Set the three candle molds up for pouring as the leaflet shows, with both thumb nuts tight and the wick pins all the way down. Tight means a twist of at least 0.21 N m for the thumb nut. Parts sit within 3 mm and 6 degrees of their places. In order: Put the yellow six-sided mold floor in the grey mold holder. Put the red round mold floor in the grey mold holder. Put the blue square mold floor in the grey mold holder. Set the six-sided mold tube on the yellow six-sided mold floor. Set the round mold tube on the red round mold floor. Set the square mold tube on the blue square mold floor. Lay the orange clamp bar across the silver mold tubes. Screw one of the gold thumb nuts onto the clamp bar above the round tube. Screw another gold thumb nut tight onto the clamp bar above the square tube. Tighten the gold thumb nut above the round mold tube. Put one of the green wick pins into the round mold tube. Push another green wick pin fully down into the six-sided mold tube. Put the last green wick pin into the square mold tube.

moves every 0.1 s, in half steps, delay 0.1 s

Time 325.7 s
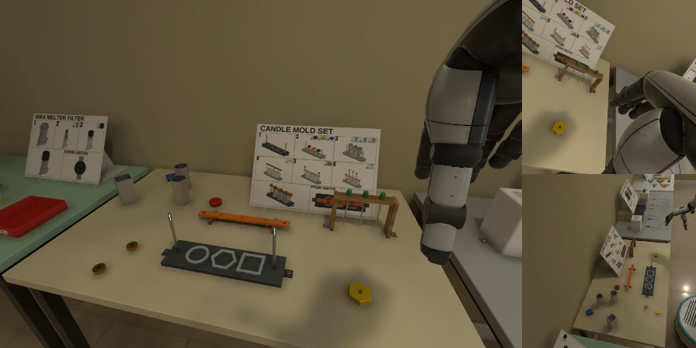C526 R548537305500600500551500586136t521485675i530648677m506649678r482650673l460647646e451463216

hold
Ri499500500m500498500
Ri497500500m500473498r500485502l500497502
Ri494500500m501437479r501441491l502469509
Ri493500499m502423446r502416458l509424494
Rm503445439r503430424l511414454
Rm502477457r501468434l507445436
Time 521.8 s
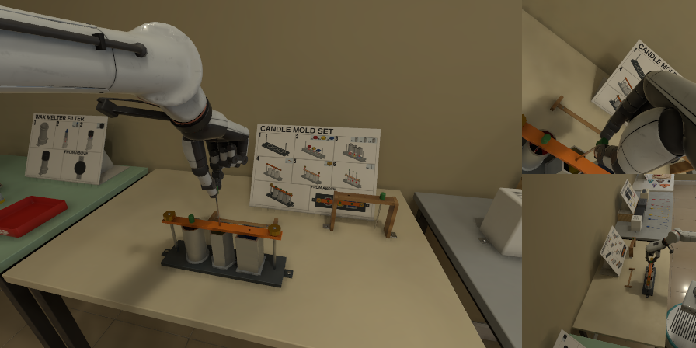C526 R474569366503600506522493597000t522550676i523579677m510564589r486561579l469559572e427500235

R501562498
R501560498
R501546498
R501532498
R501526498
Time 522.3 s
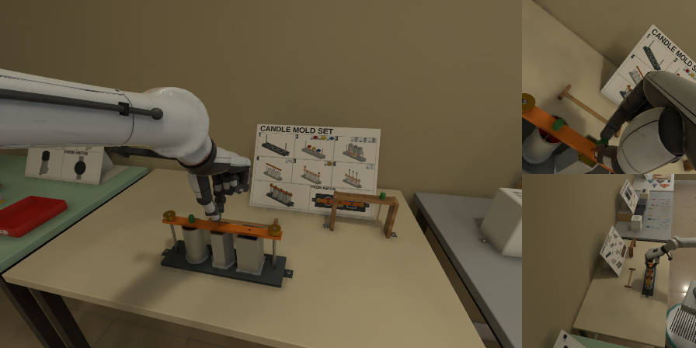C526 R474584366503600506522493597000t522550676i523579677m510564589r486561579l469559572e427499237

R501522498
R501514498
hold
hold
hold
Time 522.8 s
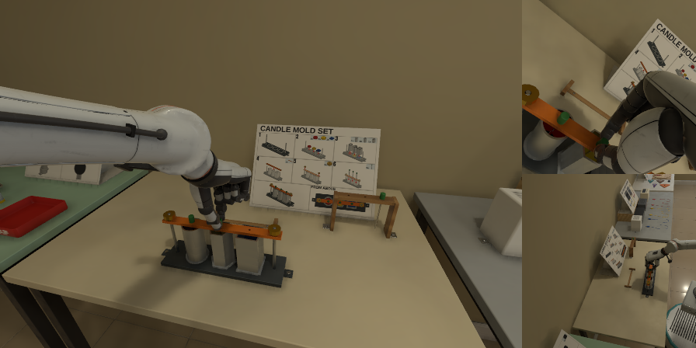C526 R474588366503600507522493597000t522550676i523579677m510564589r486561579l469559572e428499238

R500500500t502513496i502488496
Rt500499500i500499500
Ri500501500
Rt500499500i500501500
Rt500499500i500502500
Rt500498500i499502500
Rt500493500i498509500m500499506r500498505l501498505
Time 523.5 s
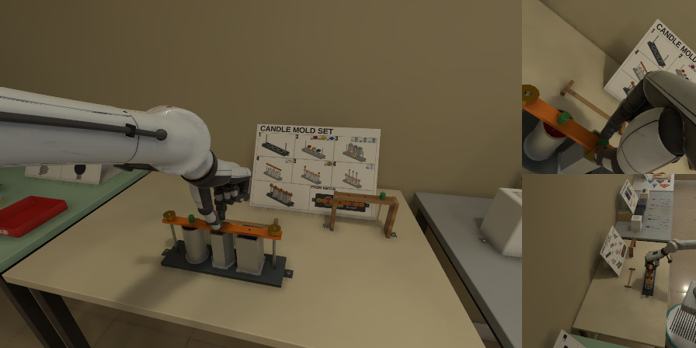C526 R474588366503600507522493597004t521547676i523581678m510564589r486561579l469559572e428499238

Rt500494500i499509500
Rt500497500i499507500m499498511r500497509l501497508
R500496500m499500506r500499506l501498506
R503478499t500495500i499506500m499502505r500500505l500500504
R506460501t500489500i500511500m500500503r500500503l500500502
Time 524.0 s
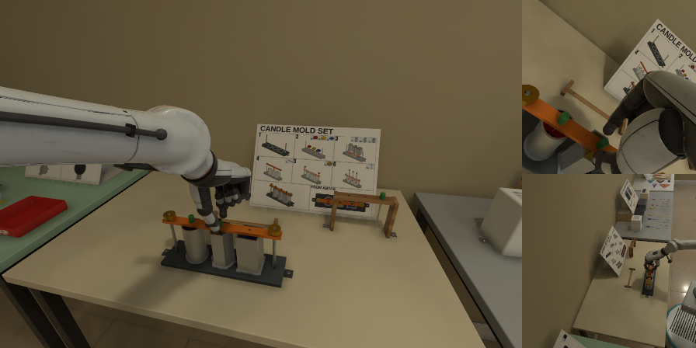C526 R474587366503600506522493597013t521542676i522591678m509562599r486558589l470556581e428499238

R526452506500502500500t500484500i500515500m500500503r500500503l500500503
R550452511499506502500m500500503
R577458520499508502500m500500503r500499502
R592468525500508500500
R599478526500510500500m500499502r500499501
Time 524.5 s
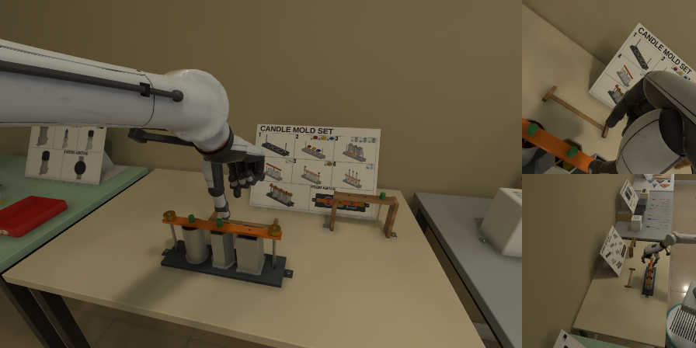C526 R487575369503600506526493596038t521526676i522607678m509563604r486558593l469556584e430497247

R599482524500510500500
R604484524501510498500
R603488526499510497500
R603490526499510497500
R603492526501510498500
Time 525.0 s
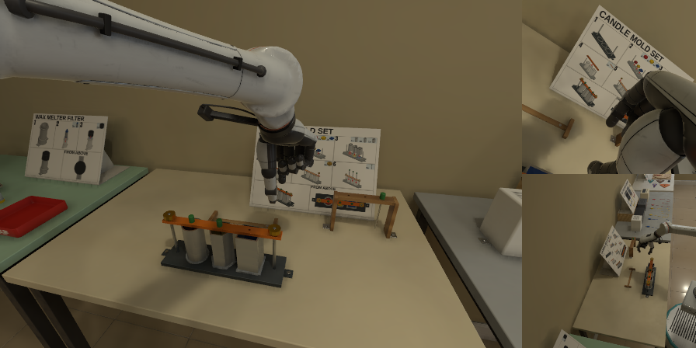C526 R515571376502600505535495594038t521525676i521607678m509562606r486557593l469556584e442496265

R601494525501510498500
R603498526502510496500
R599500524502510496500
R601500525501510498500
R603502526501510498500
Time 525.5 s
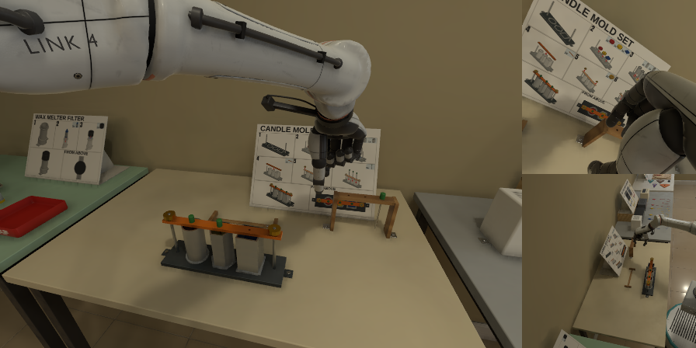C526 R544570383502600504543495590038t521525676i521607678m509562606r486557593l469556584e459500280

R600506527502510496500
R599508526502510496500
R599510526502508496500
R595518524502508496500
R587524523502510496500
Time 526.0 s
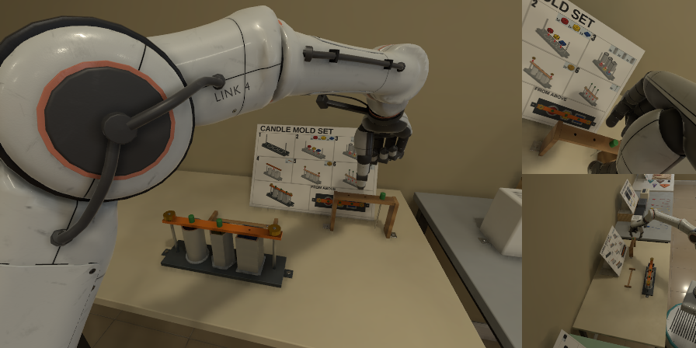C526 R572573391502600503550496587038t521525676i521607678m509562606r486557593l469556584e480513294

R567532517503508499500
R541532511501504498500
R517520506502502496500
hold
hold
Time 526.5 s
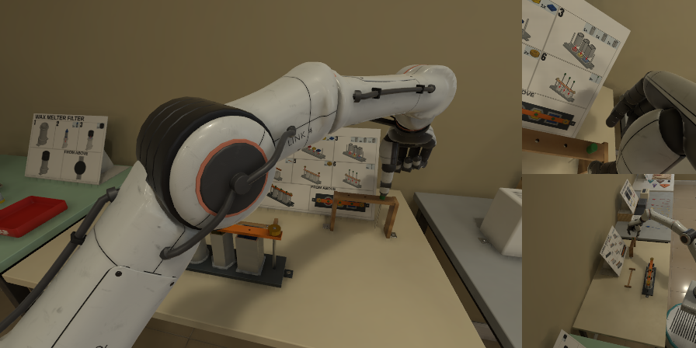C526 R585580394502600503554496584038t521525676i521607678m509562606r486557593l469556584e488521298

hold
hold
hold
hold
R496496498
hold
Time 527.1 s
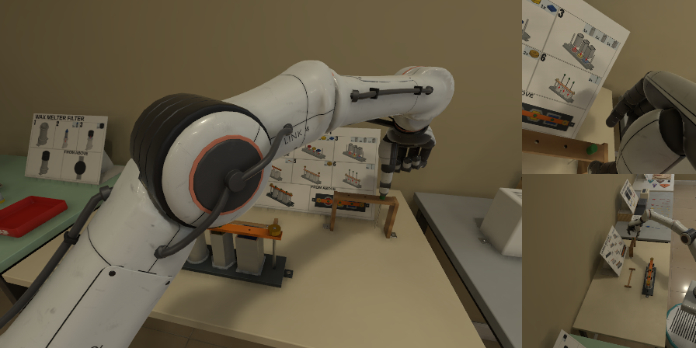C526 R585580394503600504554495584038t521525676i521607678m509562606r486557593l469556584e487520298

hold
hold
R498518499t500503500i500497500
R498534499t500509500i500492500
R497536501t500512500i500488500
R498526499t500511500i500488500
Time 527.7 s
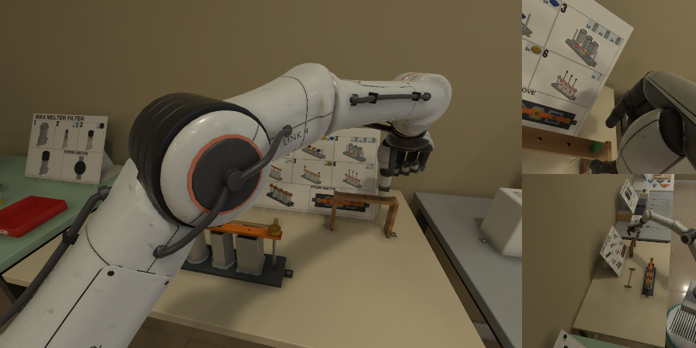C526 R585585394503600504554495584030t521531676i522602678m509562606r486557593l469556584e487520298

R498516499t500510500i500488500
R499508497t500509500i500488500
R498500499t500509500i501488500
Rt500509500i500494500
Rt500509500i501494500
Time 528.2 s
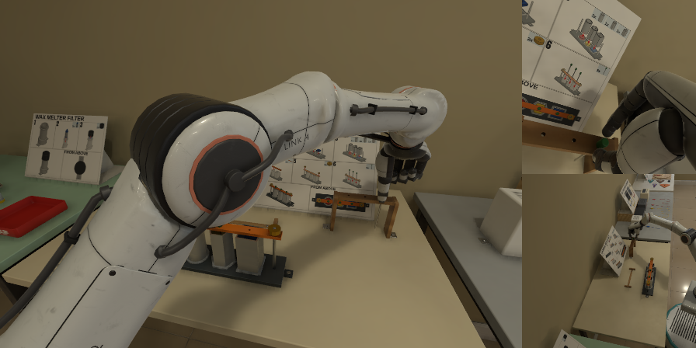C526 R585589394503600504554495584005t521546676i522583678m509562606r486557593l469556584e487520298

Rt501506498i502491497m500500498r500500499l501500499
Rt502517493i504477491m500500496r500500496l501500497
Rt504529487i506468485m500499495l501501496
Ri505472487m500500495r500500496l501501496
Rt504532487i506469486m500500495r500500496l501501496
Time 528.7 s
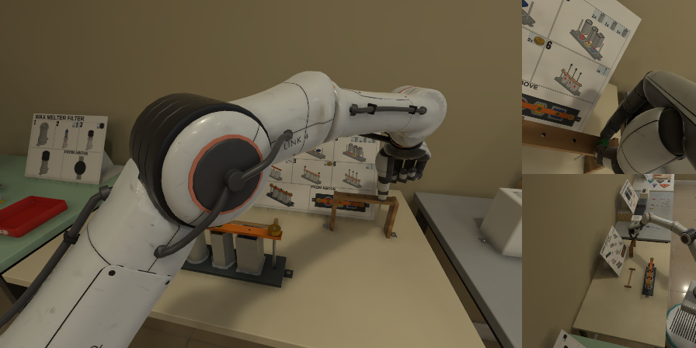C526 R585588394503600504554495584000t521550675i523579677m509561601r486557590l470556581e487520298

R499494497t504533487i506468485m500500496r500500496
R499474497t504530488i506470487m500500496r500501496l500501497
R498450499t503523492i504477491m500500496r500501496l500501497
R496426498t503515495i503484494m500500496r499501496l500501497
R496414498t502511497i502489496m500500496r499501496l500501497
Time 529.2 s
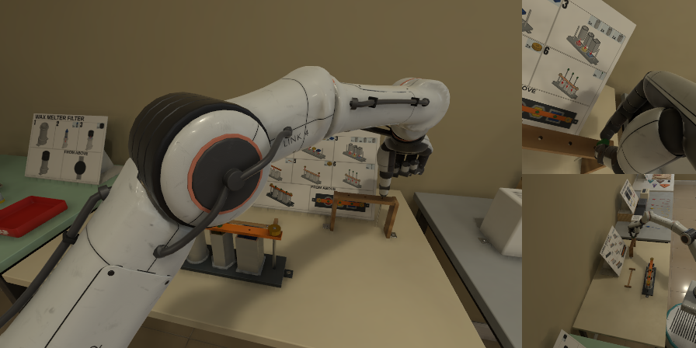C526 R585581394503600504554495584000t521550676i523579678m509562595r487558584l470558576e487520298

R498406499t502512496i502488495m500500496r499501497l500501497
R496410498t502515495i502485494m500501496r500502498l500501498
R489424495t503519493i503482493l500501499
R478436491500498500500t503525491i504476490m500502498r500502499
R452450483500494500500t504530488i505472487r499502499
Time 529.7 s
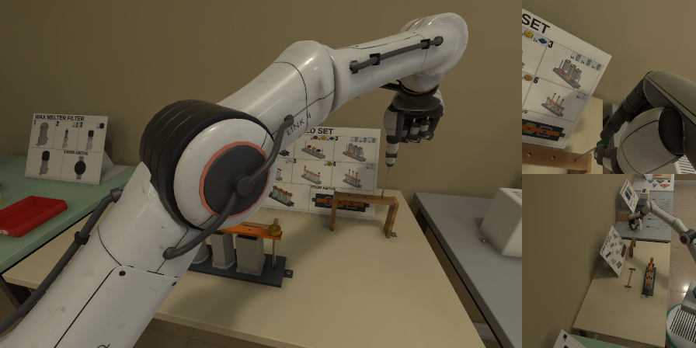C526 R583558394503600504554495584000t521550675i523579677m509563589r486560580l469560572e488521299

R426458473498490499500t504531487i506470486
R408466466498490499500t504528489i505473488
R400476462497490501500t505530488i504469486
R400484462497490501500t505532487i506468485
R399488462499488502500
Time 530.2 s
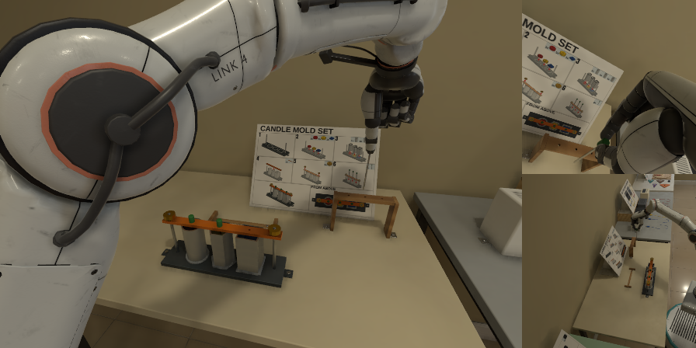C526 R561550386504600504547495588000t521551675i523579677m509564588r485561579l469560572e467504285

R400490462498488504500t506530488i506470486
R400492462496490503500t505529489
R400496464496490503500i505471487
R399500462496488503500t505528489i505472487
R399504462496488503500i505472488
